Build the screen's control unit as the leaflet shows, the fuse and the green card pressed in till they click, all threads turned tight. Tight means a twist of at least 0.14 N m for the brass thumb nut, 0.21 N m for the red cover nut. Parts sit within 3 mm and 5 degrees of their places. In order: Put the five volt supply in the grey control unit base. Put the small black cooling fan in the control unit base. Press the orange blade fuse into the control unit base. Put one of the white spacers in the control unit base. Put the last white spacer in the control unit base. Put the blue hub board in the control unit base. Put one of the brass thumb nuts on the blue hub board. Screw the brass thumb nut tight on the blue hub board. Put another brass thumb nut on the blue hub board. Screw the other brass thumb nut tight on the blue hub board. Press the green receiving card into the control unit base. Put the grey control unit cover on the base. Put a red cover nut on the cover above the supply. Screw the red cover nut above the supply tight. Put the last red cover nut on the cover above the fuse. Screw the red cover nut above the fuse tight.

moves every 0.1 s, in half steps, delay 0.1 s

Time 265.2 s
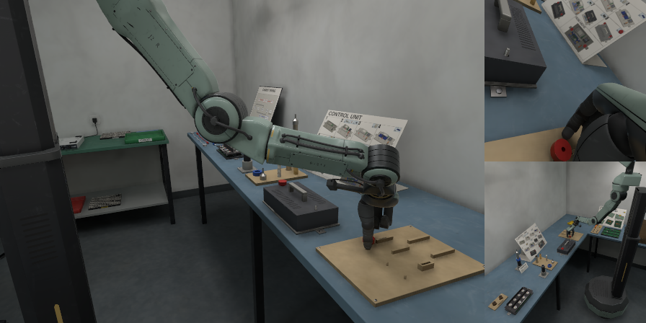C515 R578603433500600500546500589022t519528648i520586650m508552589r487549580e488520420

Rt500503500i500495500
Rt500503500i500495500
Rt500503500i501495500
Rt500503500i501495500
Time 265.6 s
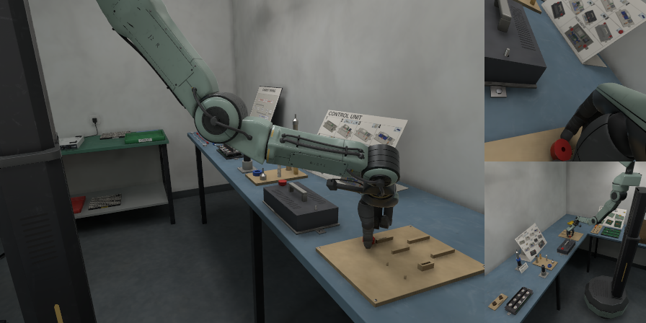C515 R578603433500600500546500589015t520532648i520580650m508552589r487549580e488520420

Rt500501500i500498500
Rt500505499i500494498m500500499r500500498
Rt501510498i501490497m500500496r500500496
Rt501512497i502488497
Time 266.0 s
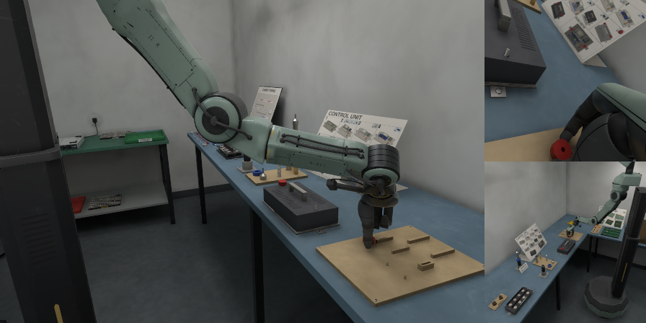C515 R578603433500600500546500589014t520533649i521578650m508552589r487549580e488520420

Rt502513497i502488497m500500496r500500496
Rm500500496r500500497
Rm500500496r500500497
Rt502513497m500500496r500500497
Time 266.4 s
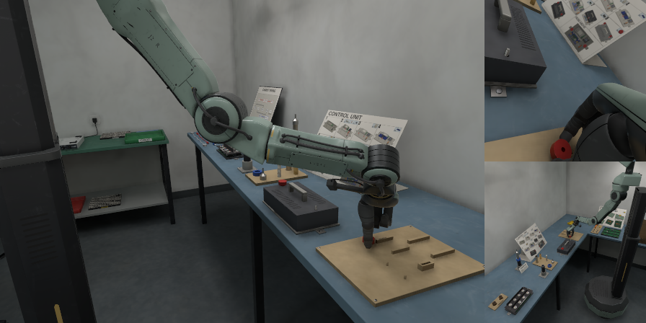C515 R578603433500600500546500589012t519534648i521577650m508553583r487549574e488520420

hold
R500496500m500500496r500501497
R501480502
R498468505m500500497r500501497
